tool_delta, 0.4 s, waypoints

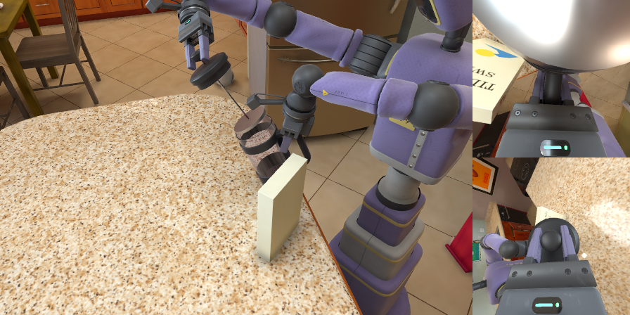R -91 360 688, 9 50 -86, -76 60 27, 30. L 98 555 641, -18 98 8, 32 -2 95, 19. Camera 736, -2 68 73, 100 3 0

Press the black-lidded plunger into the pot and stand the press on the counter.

R476504517501500501470 L500500499500502500481
